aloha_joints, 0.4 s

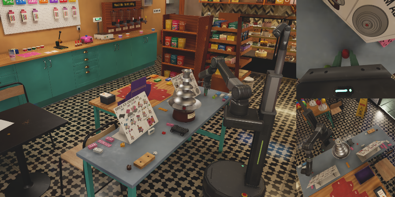R joints 58 78 42 0 60 96, 372 -631 22, 0 0 -100, 43 -90 0, 24. Torso joints 531. Base. Camera 239 1969 1093, 27 -87 -41, -96 -29 0
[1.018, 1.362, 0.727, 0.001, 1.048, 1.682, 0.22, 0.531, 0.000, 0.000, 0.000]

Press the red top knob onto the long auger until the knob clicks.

[1.019, 1.351, 0.730, 0.002, 1.057, 1.682, 0.00, 0.531, 0.000, 0.000, 0.000]
